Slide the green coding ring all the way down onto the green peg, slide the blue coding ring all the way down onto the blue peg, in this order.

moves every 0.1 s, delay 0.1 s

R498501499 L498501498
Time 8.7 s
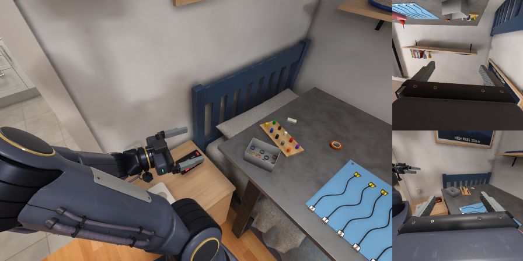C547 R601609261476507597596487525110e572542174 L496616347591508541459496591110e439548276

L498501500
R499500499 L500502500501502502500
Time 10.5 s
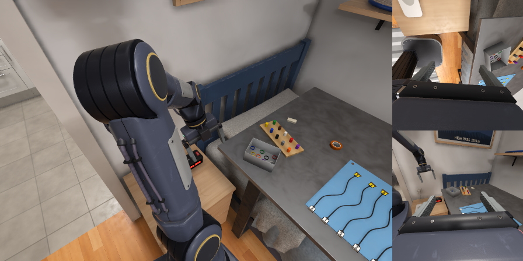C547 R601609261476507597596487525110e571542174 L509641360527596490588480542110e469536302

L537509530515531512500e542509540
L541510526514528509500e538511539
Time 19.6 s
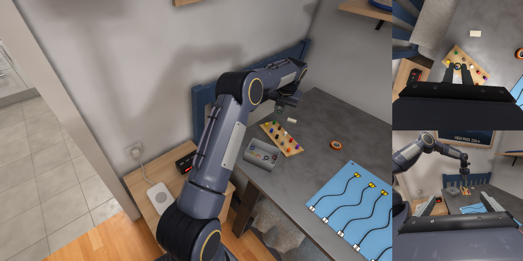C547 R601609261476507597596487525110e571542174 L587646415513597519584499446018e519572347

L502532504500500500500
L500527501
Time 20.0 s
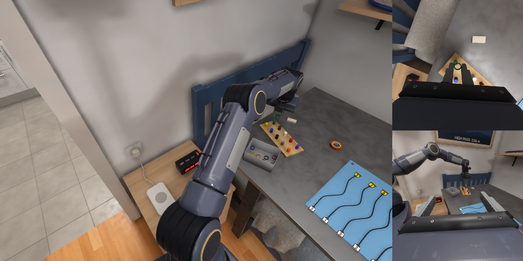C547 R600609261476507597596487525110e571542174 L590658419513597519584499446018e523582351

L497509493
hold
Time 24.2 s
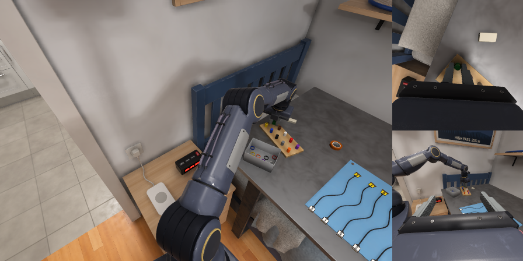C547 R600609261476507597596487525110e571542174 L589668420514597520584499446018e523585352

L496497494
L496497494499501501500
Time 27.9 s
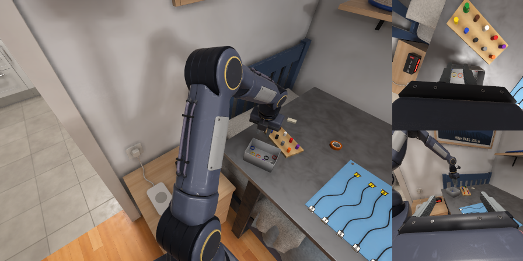C547 R601609262476507597596487525110e571542174 L562653386513598518584498446027e498549332

L490500489
L495500495499500500500
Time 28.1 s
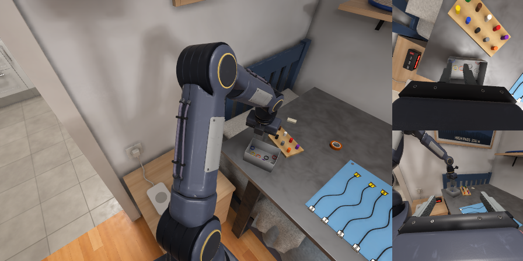C547 R601609262476507597596487525110e571542174 L560653383514598517584498446027e497548331

L497500498
hold
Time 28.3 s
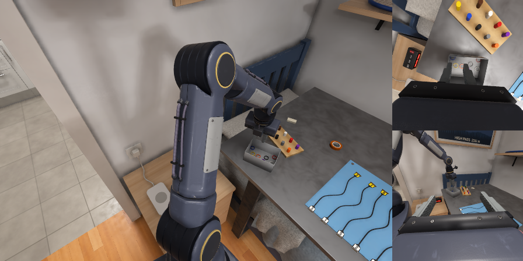C547 R601609262476507597596487525110e571542174 L559652382514598517584498446027e496547331

hold
hold
hold
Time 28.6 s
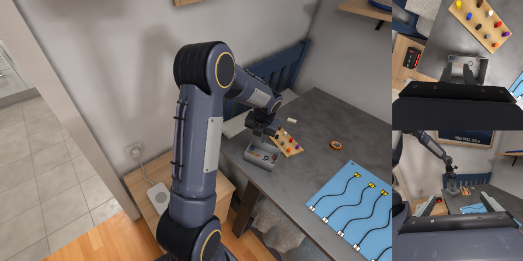C547 R601609262476507597596487525110e571542174 L559652382513598516584497446027e496547331

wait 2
L498500500
L498499500
hold
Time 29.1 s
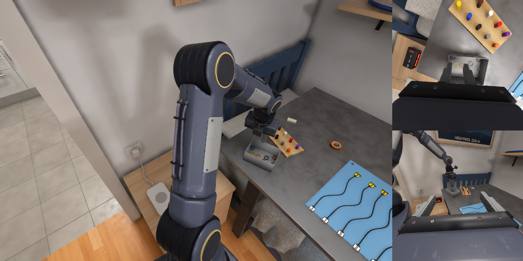C547 R601609262476507597596487525110e571542174 L559652382513598516584497446027e496547331

hold
L499501500500500501493
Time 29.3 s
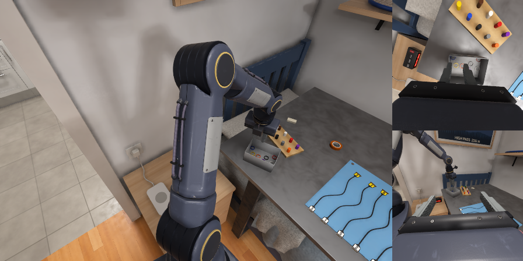C547 R601609262476507597596487525110e571542174 L559652382513598516584497446027e496547331

L498502500498500504500
L498504499495500507500
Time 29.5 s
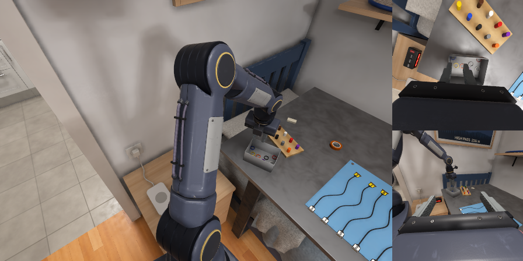C547 R601609262476507597596487525110e571542174 L559652382512598516584498446027e496547331

L498506499492500510500e529525524
L498508499491500512493
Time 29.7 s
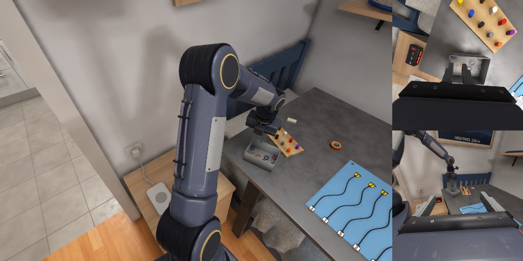C547 R601609262476507597596487525110e571542174 L559653382506599511584501446020e498549332

L497509499491499513500
L497510498491499513497
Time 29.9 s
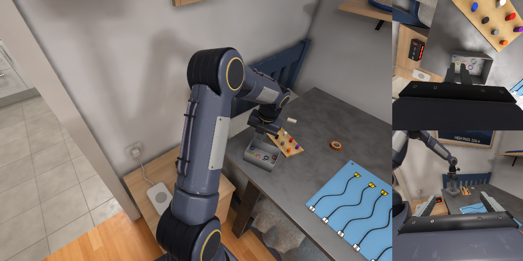C547 R601609262476507597596487525110e571542174 L559655382496600504584505446013e502552336

L497516500494500508500
L498522502498500503500
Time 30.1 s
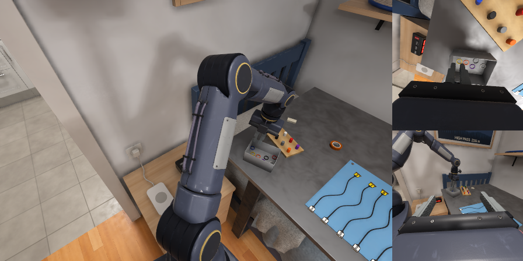C547 R601609262476507597596487525110e571542174 L558658382487599498584510446010e507556339

L498522502500500501500
L499518501
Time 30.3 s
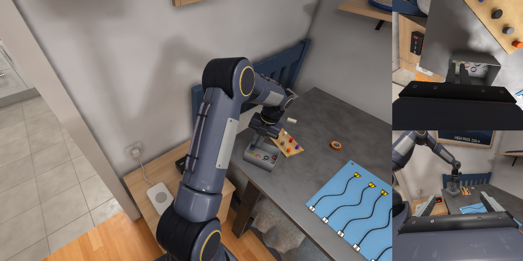C547 R600609262476507597596487525110e571542174 L558664383485599496584510446010e510561342

L498510500
L498505500
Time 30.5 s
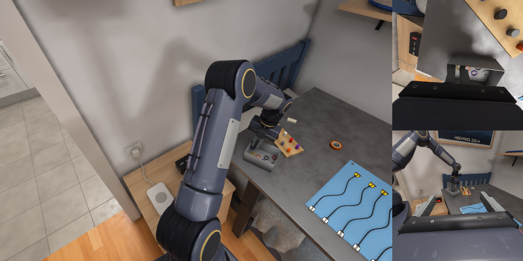C547 R600609262476507597596487525110e571542174 L558666383485599497584511446010e511562342

hold
hold
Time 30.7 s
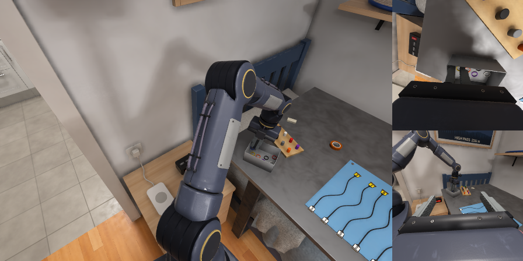C547 R600609262476507597596487525110e571542174 L558667383485599497584511446010e511562343

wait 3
L498505499
L498509500
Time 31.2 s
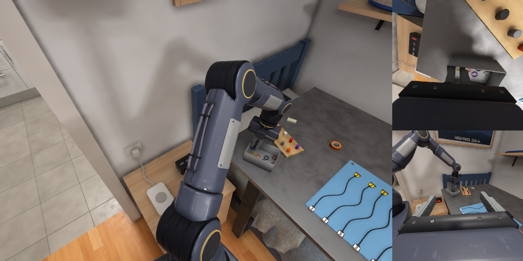C547 R600609262476507597596487525110e571542174 L558667383486599497584511446010e511562343

L498510501
L498510501
